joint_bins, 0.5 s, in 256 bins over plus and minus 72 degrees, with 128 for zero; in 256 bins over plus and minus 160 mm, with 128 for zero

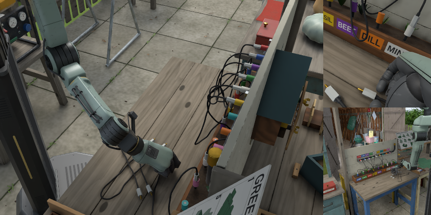R joints 70 14 68 38 -61 -40, 389 -449 5, 19 22 -96, 80 -60 2, 9, tips 22 35 128, 24 74 130, 8 52 90, -14 48 80. Torso joints 822. Base. Camera 163 -1175 980, 21 70 -68, 96 -29 0

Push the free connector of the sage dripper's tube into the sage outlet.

128 129 125 129 130 126 0 128 132 128 129 123 128 128 128 128 128 128 128 128 128 128 128
